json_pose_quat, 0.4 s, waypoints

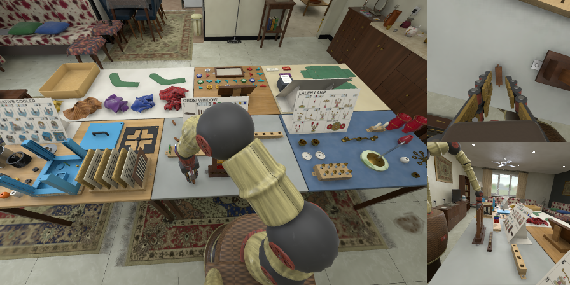R 375 320 53, 0 0 -100, 38 -92 0, 28. Base. Camera 1 197 915, 58 0 -81, 1 -100 0
{"arm": {"position": [0.375, 0.320, 0.053], "rotation": [0.001, -0.981, -0.194, 0.001], "gripper": 0.028}, "base": [0.000, 0.000, 0.000]}

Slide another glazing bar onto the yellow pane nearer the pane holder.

{"arm": {"position": [0.376, 0.322, 0.023], "rotation": [0.001, -0.981, -0.194, 0.000]}}
